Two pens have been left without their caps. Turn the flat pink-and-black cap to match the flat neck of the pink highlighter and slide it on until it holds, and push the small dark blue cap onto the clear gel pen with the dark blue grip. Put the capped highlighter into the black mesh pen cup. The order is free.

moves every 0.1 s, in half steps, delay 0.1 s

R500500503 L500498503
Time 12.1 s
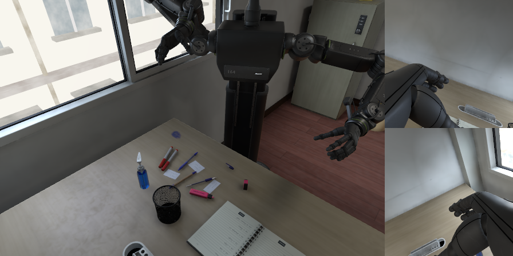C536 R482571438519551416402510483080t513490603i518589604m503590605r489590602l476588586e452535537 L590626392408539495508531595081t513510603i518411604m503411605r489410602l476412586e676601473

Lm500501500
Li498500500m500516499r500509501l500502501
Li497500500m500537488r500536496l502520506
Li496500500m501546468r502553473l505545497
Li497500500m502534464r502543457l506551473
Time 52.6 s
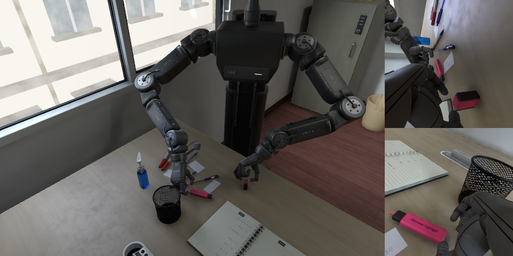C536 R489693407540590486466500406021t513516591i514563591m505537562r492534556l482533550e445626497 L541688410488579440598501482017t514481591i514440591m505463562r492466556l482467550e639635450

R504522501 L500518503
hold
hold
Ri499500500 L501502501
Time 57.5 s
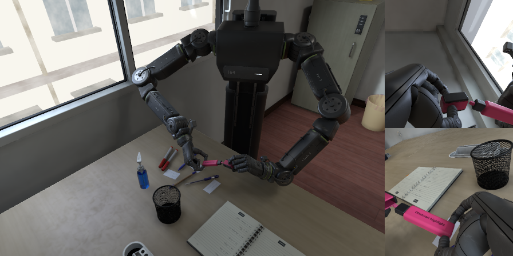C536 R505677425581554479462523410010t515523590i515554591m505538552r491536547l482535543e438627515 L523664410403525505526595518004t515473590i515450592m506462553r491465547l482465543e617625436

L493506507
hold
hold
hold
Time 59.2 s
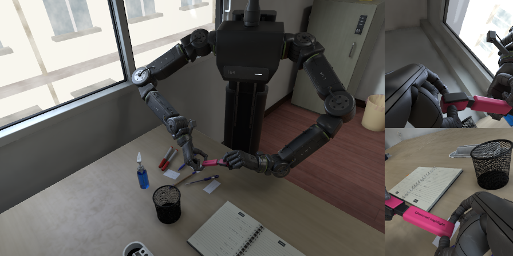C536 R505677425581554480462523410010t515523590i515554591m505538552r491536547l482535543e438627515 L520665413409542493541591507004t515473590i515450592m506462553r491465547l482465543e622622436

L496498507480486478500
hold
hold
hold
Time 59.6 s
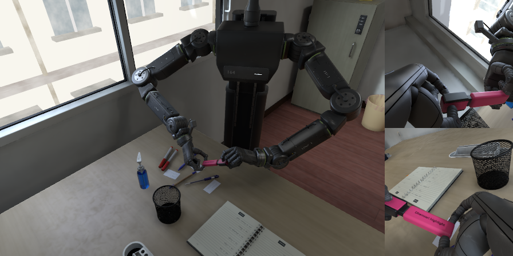C536 R505677425581554479462523410010t515523590i515554591m505538552r491536547l482535543e438627515 L519665413415550481551586500004t515473590i515450592m506462553r491465547l482465543e626620436

hold
hold
R501498501 L500500503t502481490i504519486r500499500
R503498500499500499500 L497502503
R504496498495504490500 L496502504
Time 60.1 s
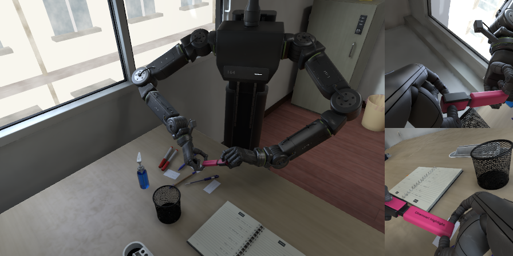C536 R505677425581554479462523410010t515523590i515554591m505538552r491536547l482535543e438627515 L519665413416550481551586500004t515473591i515450592m506462553r491464547l482465543e626620436

R506498500489506479500
R504498501488508469500 L499500504
R503500503485508464500
R501500501483510462500
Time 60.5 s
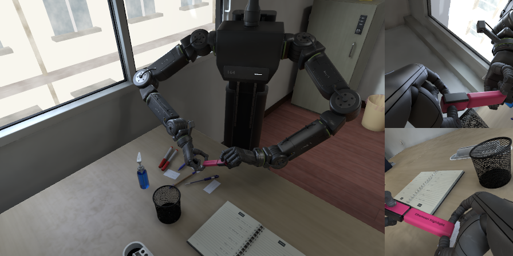C536 R505677424586544475462522410010t515523590i515554591m505538552r491536547l482535543e439629517 L519665414416550481551586500004t514473591i516450592m506462553r491464547l482465543e626621436

R501500501483510462500 L500500503
R501500501483510462500
R504500501485510464500
R506498500 L496502504
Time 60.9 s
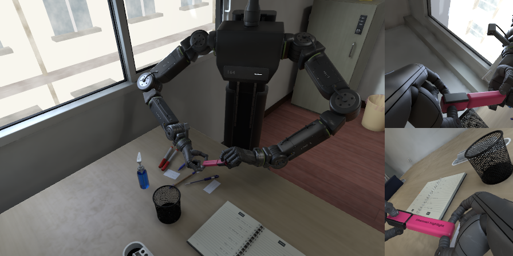C536 R506676424592523468462522410010t515523590i515554591m505538552r491536547l482535543e442636521 L518665414416550481551586500004t514473591i516450592m506462553r491464547l482465543e626621436

R510496498494504486500t499507497 L495504506
R510492495497502494500t500508496i502491495 L490506507
R513492495t500510495i502489494 L490506507
R513492495t501512494i502487493 L489506509
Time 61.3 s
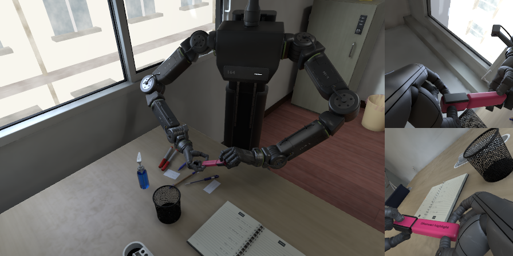C536 R506676423592514465462522410010t513523590i515554591m505538552r491536547l482535543e445639523 L518666414415550481551586500004t514473591i516450592m506462553r491464547l482465543e625621436

R517490494t502514493i503485492 L488508510
R518488492t502516492i503484491 L486508512
R517488494t503518491i504482490 L489508509
L489508509t505481488i504518487
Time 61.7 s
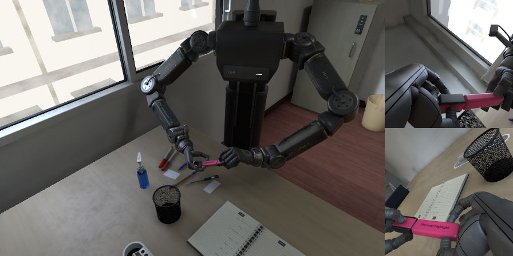C536 R507675423592514464462523411010t512524590i518554591m505539552r491536547l482535543e445640523 L517666415415550481551586500005t512474591i516451592m506461551r491464547l482465543e625622436

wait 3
R516492498 L490504505
R513494498 L493504504
R511496500 L494502503
R509498503 L497500500
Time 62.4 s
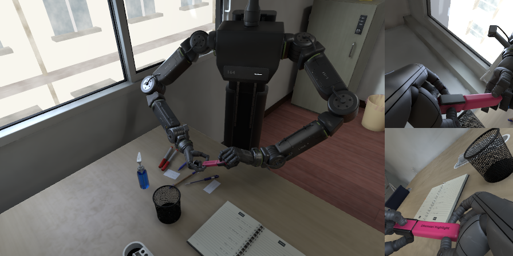C536 R507675423592514464462523410010t512523590i515554592m506539552r491536547l482535543e445640523 L517666415415550482551586500005t513475591i515451591m506462550r491464547l482465543e625622436

R506498503
L500500500
R504498501
hold
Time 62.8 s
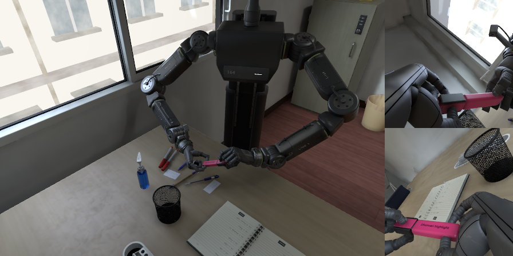C536 R507675423592513464462522410010t513523591i515554592m505539552r491536547l482535543e445640523 L517666415415550482551586500005t514474591i515451592m506462552r491464547l482465543e625622436

hold
L499498501
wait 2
R506496500 L497500503
hold
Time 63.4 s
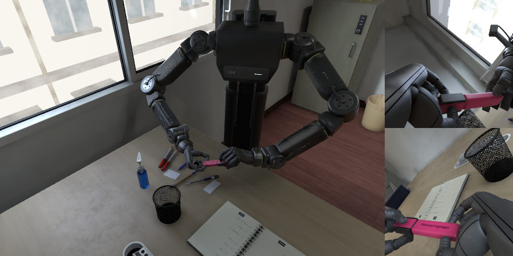C536 R507675423592514464462522410010t513523591i515554592m505538552r491536547l482535543e445640523 L517666415416550482551586500005t514474591i515451592m506462552r491464547l482465543e625622436

R507496498
R510494498 L493502504
R511494497 L492504506
R515492495 L489506509
R517490494 L488508510
R521486492 L485508510t502480488i504518487
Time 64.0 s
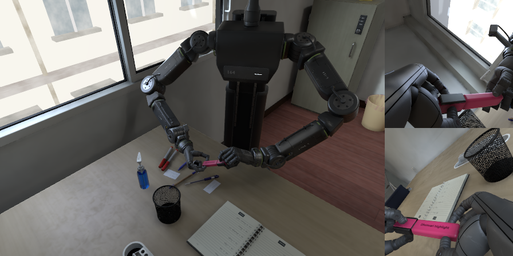C536 R507675423592514464462523410010t513523591i515554592m505539552r491536547l482535543e445640523 L517666415416550481551586500005t514474591i515451591m506462551r491464547l482465543e625622436

R522486491 L483510512
R525484491 L481512512
R527484492
L481512512
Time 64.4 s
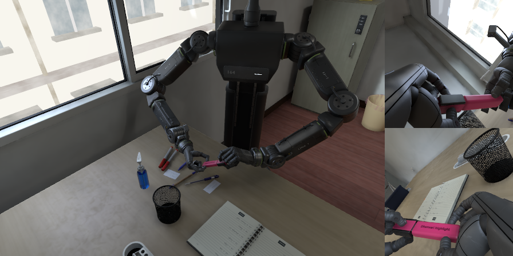C536 R507675422592514464461523411011t512523591i515554592m506539552r491536547l482535543e445640523 L517666415415550481551586500005t512474591i516452591m506461551r491464547l482465543e625622437

hold
hold
R528486494
L479512511
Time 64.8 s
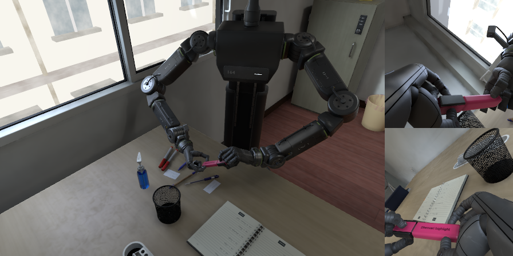C536 R507675422592514463461523411011t512523591i515554592m506539552r491536547l482535543e445640523 L517666415416550482551586501005t512475591i516452591m506462550r491464547l482465543e625623437

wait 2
R525488496 L483510509
R523490496 L486508506
R518492501 L490504505
R514494502 L493502502499500501500
R511496502 L494500500
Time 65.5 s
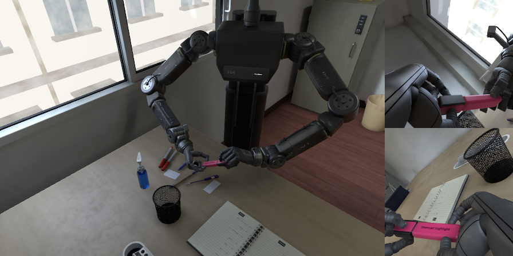C536 R507675422592514464461523411011t512523591i515554592m506539552r491536547l482535543e445640523 L517666415416550482551586501006t512475591i516452591m506461550r491464547l482465543e625622437

R509498503 L497500500
L497500500
hold
hold
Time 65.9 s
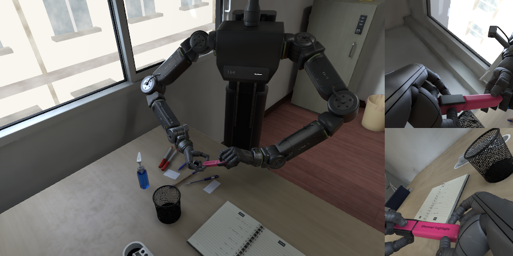C536 R507675423592513464462522410010t513523591i515554592m506539552r491536547l482535543e445640523 L517666415415550482551586500006t513475591i516452591m506461551r491464547l482465543e625622437

Lt503484491i502513491
Lt501494498i501505498m500500501
Lt500501500i500499500
Lt500502500
Lt500502500i500498500
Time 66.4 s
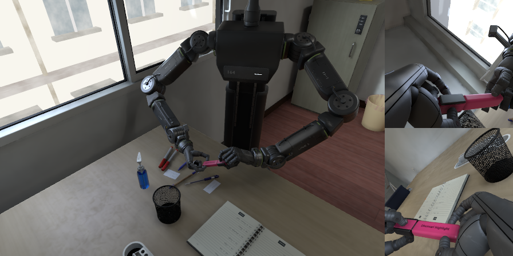C536 R507675423592514464462522410010t514523591i515554592m505539552r491536547l482535543e445640523 L517666415415550482551586500007t513476591i516451592m506461551r491464547l482465543e625622437

Lt500503500i500497500
Lt500505501i499493500m500500502r500500501l500500501
Lt500505500i498493500m500502507r500500503l500502504
Lt501501499r500501504l500501503
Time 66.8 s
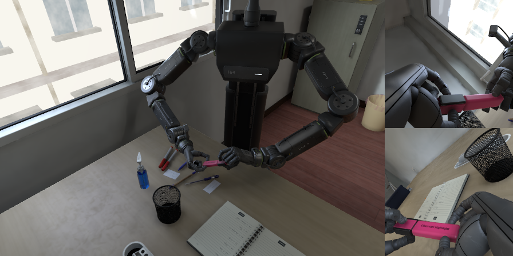C536 R507675423592514464462522410010t514523591i515554592m505539552r491536547l482535543e445640523 L517666415415550482551586500012t513479592i516448592m506461551r491464547l482465543e625622437

Lt501497499m500502509r500502506l501502504
Lm499501512l501501503
R503496503 L501498501m499499510r500501503
R499498504 L506496500m499498510l500500501
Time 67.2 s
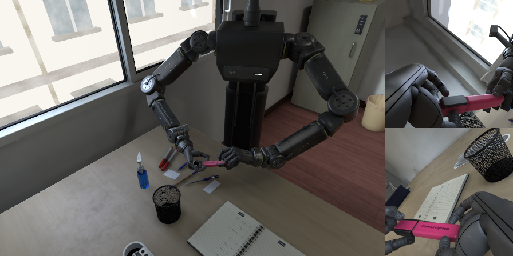C536 R507675423592514464462523410010t514523591i515554592m505539552r491536547l482535543e445640523 L517666415415550482551586500014t514480591i514443592m505464558r491466554l482467548e625622437

R490496505497498506500 L516490498m500498510r500500501l500500501
R480494501499496513500 L528482494
R473488494498492523500 L546470489m500499506e537466499
R470478483497488533500t500514493i503486492r500501499 L560460485m500500499
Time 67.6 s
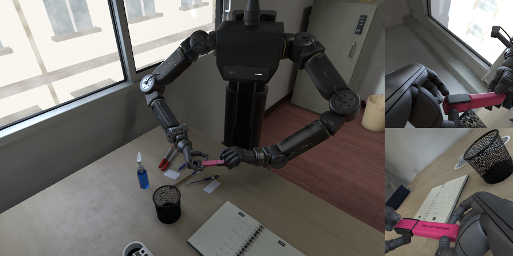C536 R505675423592516465462521410010t514523591i515553592m505538552r491536547l482535543e443637522 L520665414415550482551586500013t514478591i514442592m505462569r491466555l482467550e628620437

R469468471494482544500t500512494i503488493 L562460484m500501496
R466458460493480554500 L553466487m500501495
R465452453493478562500t501513493i501487492 L542472490
R463448452492476567500t502515493i501485491 L531480493m500500498
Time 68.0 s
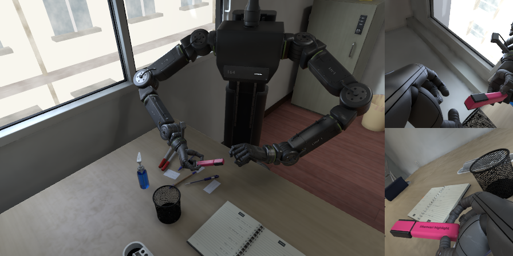C536 R501672420590533472466511407010t513523591i517554592m505538552r491536547l482536543e438627516 L528659412415550481551586500013t514478591i514443592m505463566r491466555l482467550e634615437

R463448452491476568500t502516491i502483489 L520486497m500500498
R463446452491476568500t502518490i504482488
R465446450491476568500 Lm500500498
R466446449492476570500t502517491
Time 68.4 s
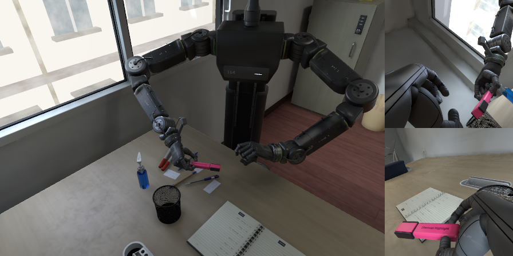C536 R495665412576562480477497403010t513523591i515554592m505538552r491536547l482536543e435607503 L532657411415550481551586500013t514478591i514443592m505463564r491466555l482467550e637613438

R465448450492476570500
R465448450492476570500
R465450453491476568500
R465454453491476568500
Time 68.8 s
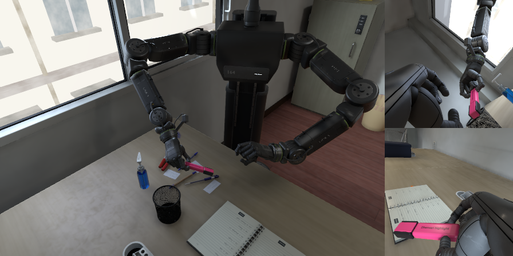C536 R488658403548587486495486401010t513524591i515554592m505538552r491536547l482536543e442580488 L532657411415550481551586500013t514478591i514443592m505463563r491466555l482467550e638613438

R465462456491478565500e564420450
R466470457492478564500e554446460
R466478460493478562500t501515492i503484490e541472468
R465482461495478564500t502517491i504482489e540480469
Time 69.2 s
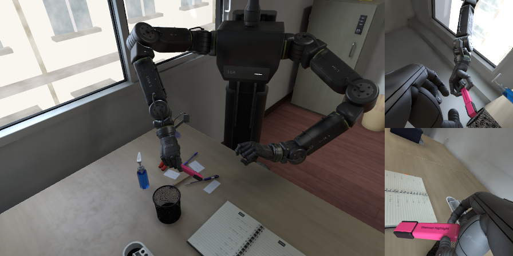C536 R482653397521597485511483402010t513524591i515554592m505538552r491536547l482536543e449571483 L532657411415550481551586500013t514478591i514443592m505463563r491466555l482467550e638613438

R463482460493476565500i504482488e535490472
R463484460492476567500e528500474
R468484461492478564500e519512477
R469488466492480558500e512518481
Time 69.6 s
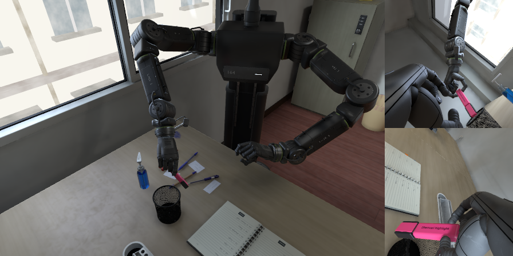C536 R475650390489598483529486405010t513523591i515554592m505538552r491536547l482536543e455568479 L532657411415550481551586500013t514478591i514443592m505463563r491466555l482467550e638613438

R474488472494484547500e509518484
R478492479494486536500e505518489
R485494486495490526500e503516491
R491496492498494517500t501512494i503486492e500516494
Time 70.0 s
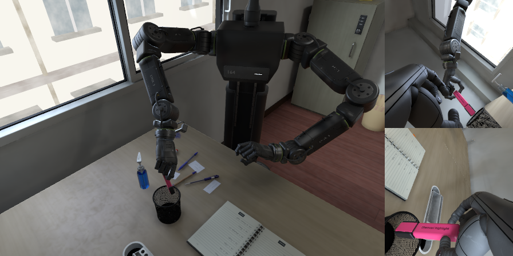C536 R470649385464590477541493409010t513523591i515554592m505538552r491536547l482536543e456570477 L532657411415550481551586500013t514478591i514443592m505463563r491466555l482467550e638613438

R494498497499496510500i503487492e501510496
hold
R499498501499500501500t501511495
Rt500506497i500492495
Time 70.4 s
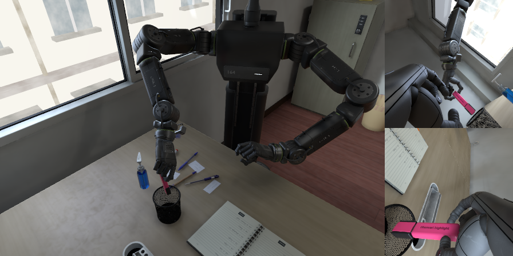C536 R468648383458587475544496410010t513524591i516554592m505538552r491536547l482536543e456572476 L532657411415550481551586500013t514478591i514443592m505463563r491466555l482467550e638613438

hold
Rt500508497i500490495
Rt501510495i502488493
R501512501499500499500t501511495i503487493e496522496
